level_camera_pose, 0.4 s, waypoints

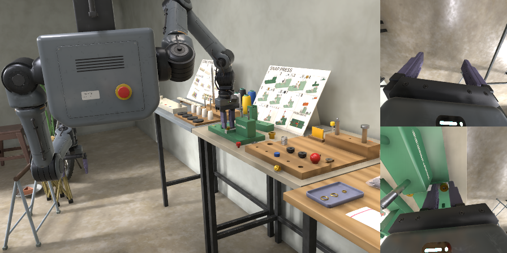R 138 407 1476, 0 100 0, -91 0 -41, 28. L -583 595 1513, 0 100 0, -98 0 -19, 94. Base. Camera 1268, -2 26 96, 100 7 0
R534602619500600500409500459028 L354649628500600500402500481094 B500500500

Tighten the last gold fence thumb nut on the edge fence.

R534601619500600500470500405028
